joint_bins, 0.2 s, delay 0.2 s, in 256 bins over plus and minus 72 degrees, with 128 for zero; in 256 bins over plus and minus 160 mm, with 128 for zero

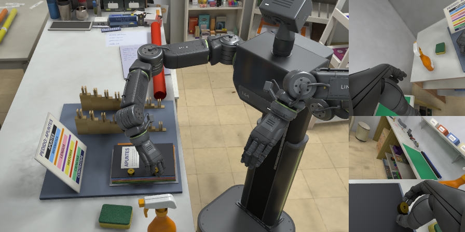R joints 90 32 -96 77 122 -61 -57, 558 -69 64, 0 0 -100, -4 100 0, 26, tips 12 20 105, 19 58 106, 5 59 105, -8 34 55, -18 34 49. L joints -10 130 37 121 106 -63 55, 444 222 306, 0 0 -100, -100 0 0, 81, tips 13 10 103, 18 -89 104, 3 -90 105, -11 -90 102, -24 -88 86. Torso joints 803. Base. Camera 1038 564 990, -50 -56 -66, -75 66 1

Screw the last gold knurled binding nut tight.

133 134 121 143 115 148 164 8 129 139 124 127 123 126 128 122 126 128 128 127 128 128 127 128 128 128 128 128 128 128 255 128 128 128 128 128 128 128 128 128 128 128 128 128 128 128 128 128 128 128
